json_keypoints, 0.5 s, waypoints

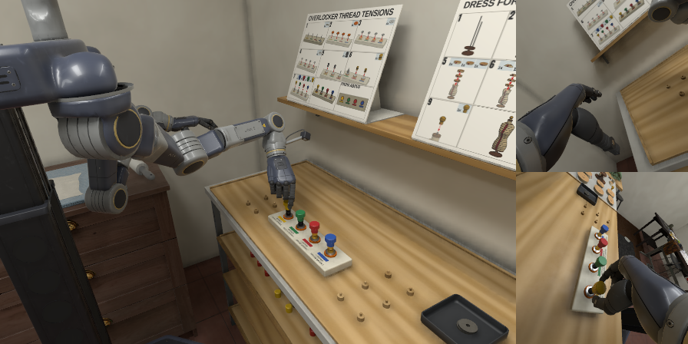R 522 -37 87, 0 1 -100, -27 -96 0, 18, tips 15 24 124, 15 69 126, 7 45 62, -10 43 56, -22 42 51. L 399 352 201, 50 -1 -87, -87 0 -50, 96, tips 15 12 123, 21 -106 124, 4 -106 125, -13 -107 122, -28 -104 102. Base. Camera 93 -819 589, 36 84 -41, 90 -43 -8
{"right": {"points": [522.8, -37.8, 207.4, 527.5, -18.8, 87.5, 517.2, -55.6, 87.3], "thumb": [14.6, 24.2, 124.0], "index": [14.9, 69.5, 125.7], "middle": [6.6, 45.2, 62.4], "ring": [-9.9, 43.3, 56.0], "little": [-22.0, 41.6, 50.7]}, "left": {"points": [339.6, 352.3, 304.8, 349.1, 351.8, 171.9, 449.7, 351.5, 229.6], "thumb": [15.0, 12.0, 123.1], "index": [21.1, -105.7, 124.2], "middle": [4.0, -106.2, 125.3], "ring": [-12.5, -106.9, 121.6], "little": [-28.2, -104.4, 102.2]}, "base": [0.0, 0.0, 0.000]}

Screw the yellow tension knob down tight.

{"right": {"points": [521.9, -37.7, 208.5, 507.5, -22.4, 88.5, 535.6, -53.2, 88.4], "thumb": [14.2, 21.7, 124.0], "index": [14.9, 72.6, 125.5], "middle": [6.6, 43.4, 74.0], "ring": [-9.9, 40.8, 61.4], "little": [-22.0, 41.2, 57.3]}, "left": {"points": [338.8, 352.1, 305.1, 348.4, 351.8, 172.1, 449.0, 351.5, 230.0]}}
